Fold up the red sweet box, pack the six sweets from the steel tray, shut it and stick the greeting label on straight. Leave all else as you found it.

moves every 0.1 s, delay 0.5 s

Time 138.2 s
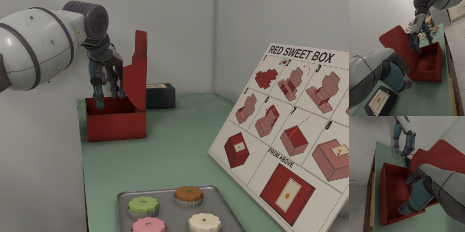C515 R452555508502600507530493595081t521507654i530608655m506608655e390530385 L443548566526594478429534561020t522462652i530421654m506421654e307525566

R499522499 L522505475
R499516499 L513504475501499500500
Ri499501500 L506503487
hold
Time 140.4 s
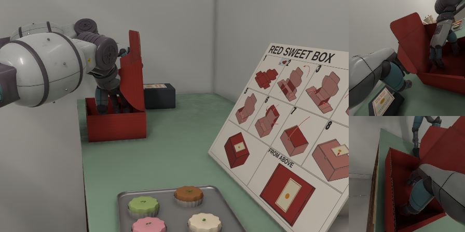C515 R453575511501600501528499596080t521508653i530608655m506608654e389530390 L458551564536591478422542547022t521463653i530421655m505420654e315529559

Rt504503501 L514502482500518501500m501498501
Rm500505502 L518502486500519501500
Ri500497501 L520502489500519501500
Ri500497500 L521501491500516501500m500497501
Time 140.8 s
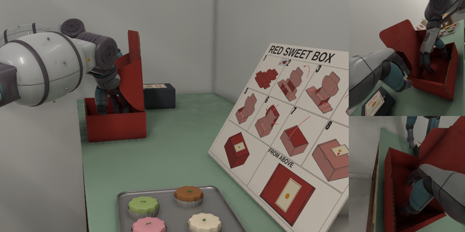C515 R453575511501600500527500596082t520507653i530611654m507608654e390530390 L451551554536591478423542548021t521463653i529422654m505421654e306533557

Rt504503500i500496500m499505502 L520500493500512501500m500497501
Rt501503500i500499500m499501501 L513501497m500497501
Rt501507500i500497500m499499500 L506501499500502501500
L503502501m500497501
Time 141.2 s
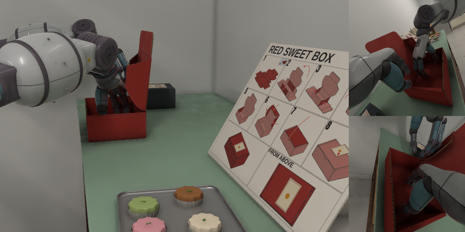C515 R453575511501600500527499596081t521507653i530610655m506607654e390530390 L455551545530590470437543565021t521463653i530421654m506423654e318530557

Rt501505500i501498500 L503501501500500500500
Rt501504500i501499500
Rt501503500m500500501 Lm499497500
hold
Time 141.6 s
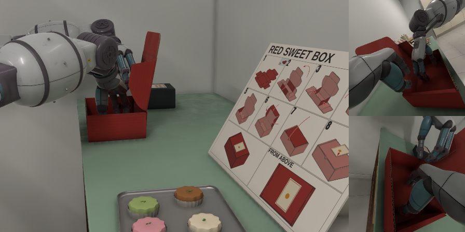C515 R453575511501600501527499596081t521507653i530608655m506607654e390530390 L461551542524591465449542575021t521463653i530421654m506422654e331524556

R499515498
Rt501502500i501500500 Lm499498501
Rm500501500
L502502502
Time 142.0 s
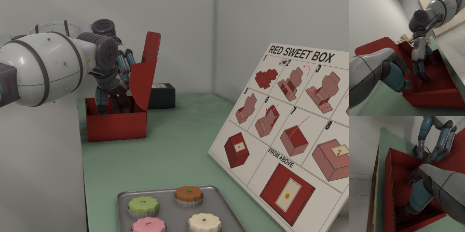C515 R453575511500600501527499596081t520507653i529608654m506607654e390530390 L461551542524591465449542575021t521463653i530421654m506421655e332524556

L497503502500498500500
L492503501500495501500
L485502502500492501500
L480501503500490500500m500501500
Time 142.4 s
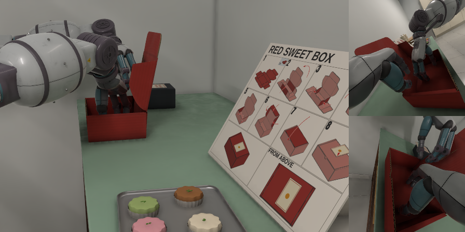C515 R453575511500600501528499596081t520506653i529608654m506607654e389530390 L461551542524591465449542575022t521463653i530421654m506420654e332524556

L473501504500488500500
L468499505499486500500
L463496505499485500500m500501500
Rm500501501 L462494505500486500500
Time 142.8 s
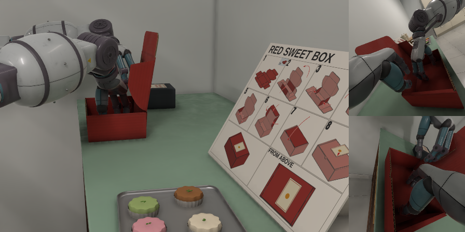C515 R453575511500600501528499596081t521507653i530608654m506607654e389530390 L459551542525591466447542574022t521463653i530421654m505419655e328526556

L475497503500491500500
hold
hold
L503503501
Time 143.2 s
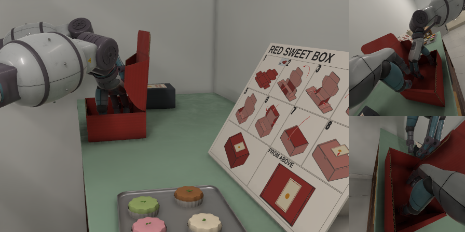C515 R453575511500600501528499596081t521507653i530608654m506607653e389530390 L448551543530591471435542563022t521463653i530421654m505420655e309531558

hold
hold
L501502501
L501503501
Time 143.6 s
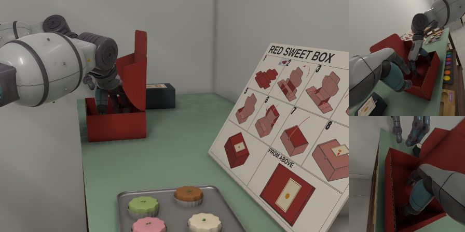C515 R453575511500600501528499596081t520507652i530609654m506608654e389530390 L437548545534591476427542553022t521463653i530421654m505421655e293534558

hold
hold
L501502501
hold
